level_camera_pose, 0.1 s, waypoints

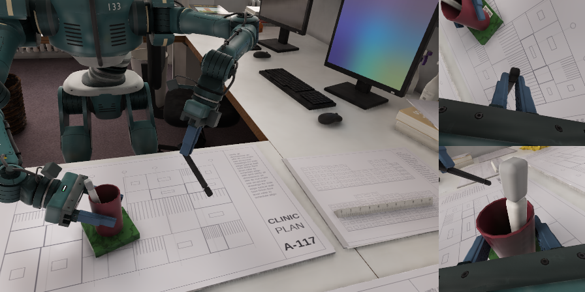R -190 517 495, 95 32 5, 5 -1 -100, 62. L -43 436 626, -29 91 -30, 31 38 87, 13. Camera 597, 5 56 83, 100 -8 0
R453629374595532505505499400062 L489609407471591470531538587013

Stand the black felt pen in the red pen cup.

R452629374595532505505499400056 L477601400457585470505535594000
